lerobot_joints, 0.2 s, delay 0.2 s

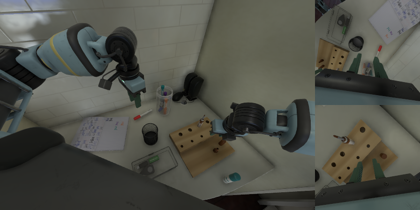R joints 124 39 -115 114 -107 64 -109, 493 -163 111, 25 4 -97, 16 -99 0, 30. L joints 120 48 -81 117 -82 99 37, 435 207 263, -1 0 -100, 54 84 0, 36. Torso joints 415. Base. Head 19 48. Camera 184 25 570, 63 22 -74, 32 -95 0
{"right_j1.pos": 124.1, "right_j2.pos": 38.7, "right_j3.pos": -115.5, "right_j4.pos": 114.4, "right_j5.pos": -107.3, "right_j6.pos": 63.6, "right_j7.pos": -108.6, "right_grip.pos": 27, "left_j1.pos": 119.5, "left_j2.pos": 48.3, "left_j3.pos": -81.1, "left_j4.pos": 117.3, "left_j5.pos": -82.1, "left_j6.pos": 99.4, "left_j7.pos": 37.4, "left_grip.pos": 33, "t1.pos": 414.7, "forward.pos": 0.0, "left.pos": 0.0, "turn_left.pos": 0.0, "pan.pos": 18.9, "tilt.pos": 48.0}

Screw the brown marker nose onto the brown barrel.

{"right_j1.pos": 119.5, "right_j2.pos": 42.9, "right_j3.pos": -118.6, "right_j4.pos": 120.4, "right_j5.pos": -117.1, "right_j6.pos": 65.2, "right_j7.pos": -91.4, "right_grip.pos": 27, "left_j1.pos": 120.5, "left_j2.pos": 48.3, "left_j3.pos": -82.7, "left_j4.pos": 117.1, "left_j5.pos": -81.6, "left_j6.pos": 98.6, "left_j7.pos": 87.8, "left_grip.pos": 33, "t1.pos": 416.7, "forward.pos": 0.0, "left.pos": -0.1, "turn_left.pos": 0.0, "pan.pos": 18.8, "tilt.pos": 47.9}
